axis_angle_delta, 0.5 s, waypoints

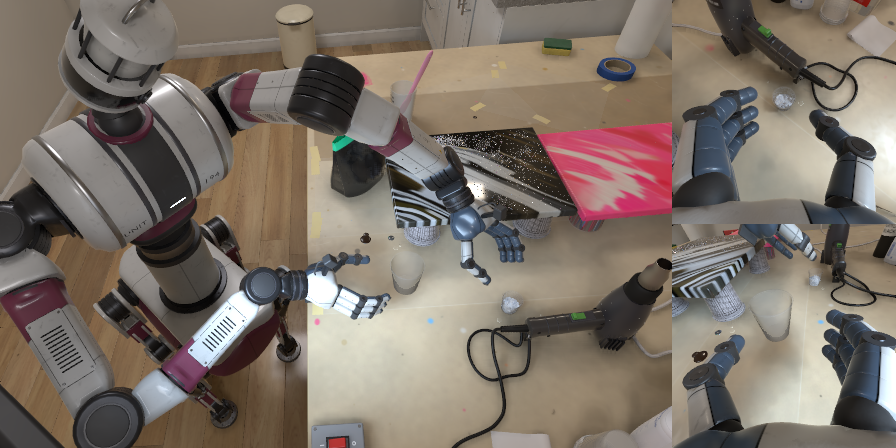R 537 200 84, 52 79 -33, 83 -55 -1, 94, tips 0 -57 145, 23 55 147, 0 55 147, -23 55 147. L 719 387 104, 74 -9 -66, -16 -99 -5, 60, tips 0 40 145, 23 -38 147, 0 -38 147, -23 -38 147. Camera 855 -186 861, -47 45 -76, 74 67 -6

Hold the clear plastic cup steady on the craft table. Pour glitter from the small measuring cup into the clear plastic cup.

right position: -0.3 3.4 0.3; rotation: 0.43 -0.72 -0.55 0.7; gripper: 9.4; thumb: 0.0 0.0 0.0; index: 0.0 0.0 0.0; middle: 0.0 0.0 0.0; ring: 0.0 0.0 0.0
left position: 1.1 -0.6 -0.8; rotation: -0.45 0.31 0.84 5.6; gripper: 6.0; thumb: 0.0 0.1 0.0; index: 0.0 0.0 0.0; middle: 0.0 0.0 0.0; ring: 0.0 0.0 0.0
